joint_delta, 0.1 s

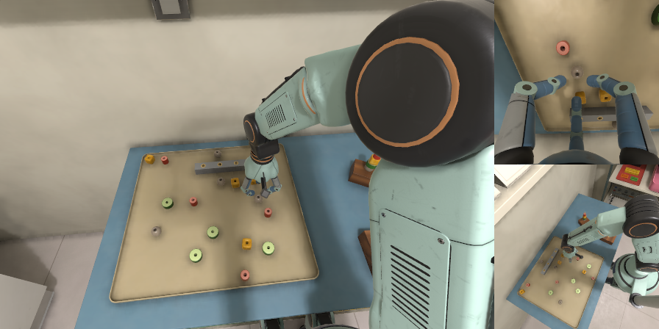R joints -16 20 112 -4 39 -38, 411 122 885, 0 0 -100, 55 84 0, 37, tips 0 -27 146, 23 13 146, -23 13 146. Torso joints 228. Base. Camera 50 201 1469, 61 -7 -79, -11 -99 0

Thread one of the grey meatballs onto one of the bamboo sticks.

R500504501500495501499t500500500i500500500m500500500 B500500500
